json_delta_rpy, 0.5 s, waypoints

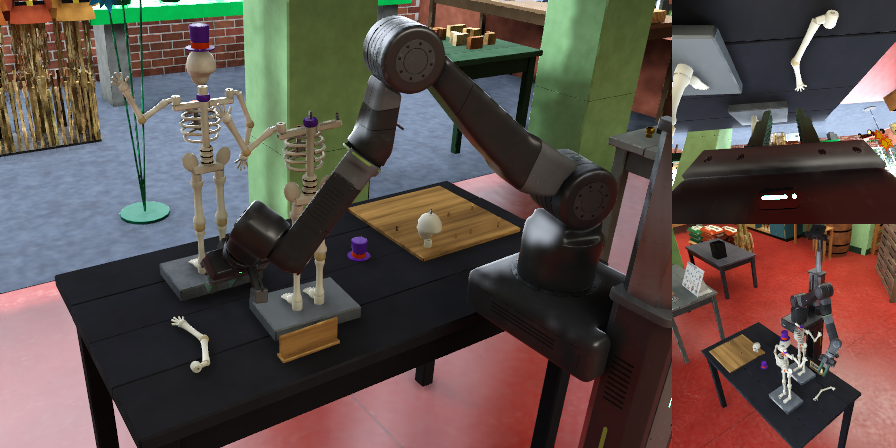R 399 547 142, 63 3 -78, -2 100 2, 34. Base. Camera -625 1006 814, 73 -52 -44, -56 -83 3

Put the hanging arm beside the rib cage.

{"arm": {"position": {"x": 41.2, "y": 36.5, "z": -64.3}, "rotation": {"roll": -1.2, "pitch": -3.4, "yaw": 9.0}, "grip": 0.34}}
